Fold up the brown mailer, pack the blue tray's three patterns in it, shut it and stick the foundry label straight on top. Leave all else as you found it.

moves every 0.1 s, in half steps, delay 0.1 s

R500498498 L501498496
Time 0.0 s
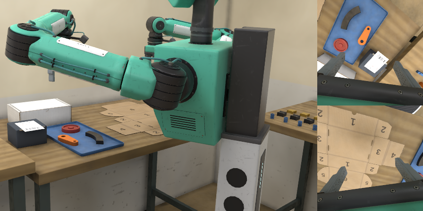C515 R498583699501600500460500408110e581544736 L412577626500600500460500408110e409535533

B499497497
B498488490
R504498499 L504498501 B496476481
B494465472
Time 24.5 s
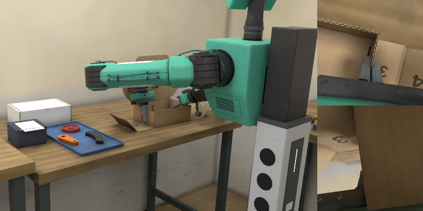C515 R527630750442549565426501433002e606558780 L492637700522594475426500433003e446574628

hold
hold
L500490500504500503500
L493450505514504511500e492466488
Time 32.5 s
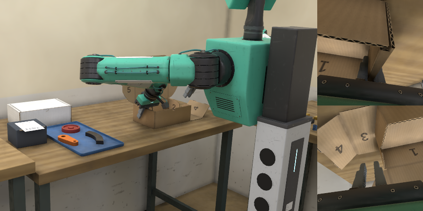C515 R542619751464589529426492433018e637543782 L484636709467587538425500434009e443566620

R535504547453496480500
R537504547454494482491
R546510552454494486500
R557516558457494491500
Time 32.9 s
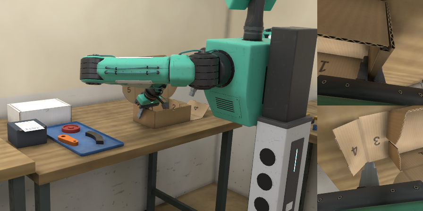C515 R550620762475597495427478435000e653545780 L484636709467587538425500434009e443566620

R564526562467494501500
R567538560478496508500e574536482
R557560548483500513500e558534484
R539576531487500514500
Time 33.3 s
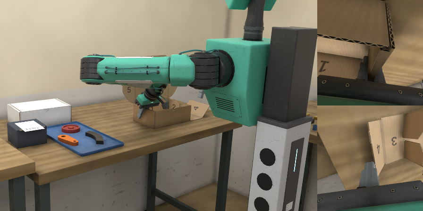C515 R564629774471593475430462439000e668553777 L484636709467586538425500434009e443566620

R518568513490500510500 L500502498
R502546500495500507500
R495522495497500504500
hold
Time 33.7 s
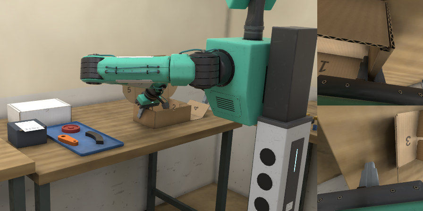C515 R566640776466589470432455442000e670558776 L484636709467586538425500434009e443566620

hold
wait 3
R499498496
hold
hold
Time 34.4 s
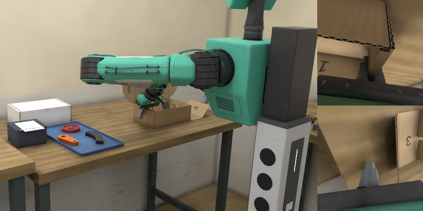C515 R565640775466589470432455442000e670558776 L484636709467586538425500434009e443566620

hold
R482498485495498507500
R464498472487498514500
R457496466487500514500
R459488465490500512500
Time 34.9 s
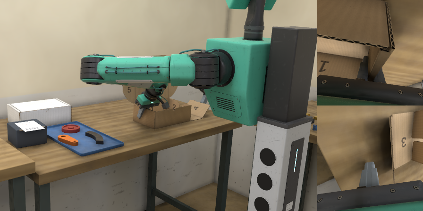C515 R561640772461585465436447444000e667561777 L484636709467586538425500434009e443566620

R458474460e474494510
R458466458498500502528e468488511
R463464465e470484511
R471470471500500500540
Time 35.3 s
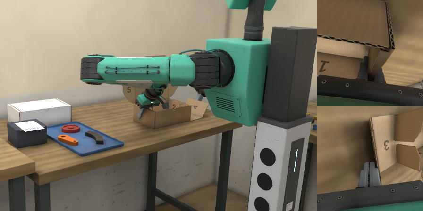C515 R552635764457582462438443446023e662559779 L484636709467586538425500434009e443566620

R472472473500500502526
R471474471500500500510
R462472463
R453472455
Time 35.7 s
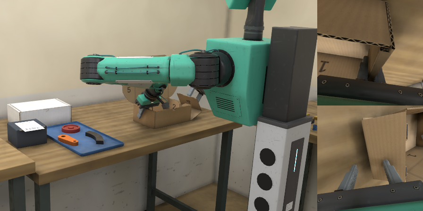C515 R545629759457582462438443446058e656556781 L484636709467586538425500434009e443566620

R444478448505500497500e429476512
R439486441510500491500
R437496439519500485500
R443508443530500477496
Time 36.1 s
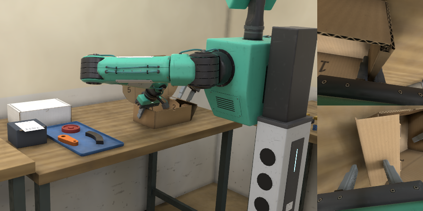C515 R533626748461586467436449443058e638550783 L484636709467586538425500434009e443566620

R459522465544502471500
R482532487550504468492e368436475
R498534502549506472500e382446468
R503536507544506479493
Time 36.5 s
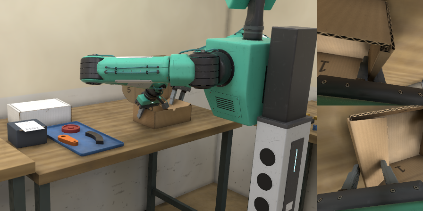C515 R526630742481598497427483434046e610537778 L484636709467586538425500434009e443566620

R505544509528504489500
R507552509511502498476
R514538515
R518520513498500502490
